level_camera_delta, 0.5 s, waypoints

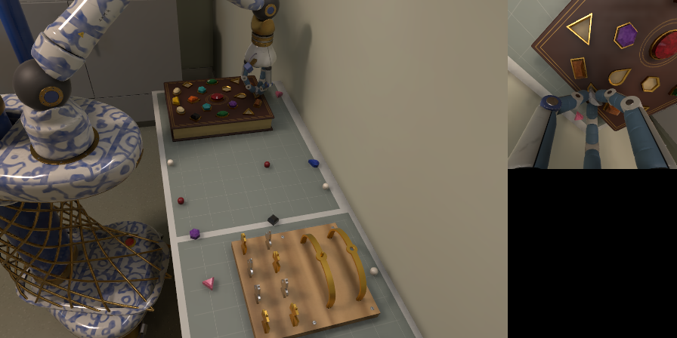R 58 630 961, 0 100 0, -60 0 80, 12, tips 0 -14 146, 12 7 147, -12 6 146. Base. Camera 711, 5 72 70, 100 -7 0

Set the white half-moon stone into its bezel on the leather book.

R500504500500499500488t500505498i493496496m507498497 B500500500
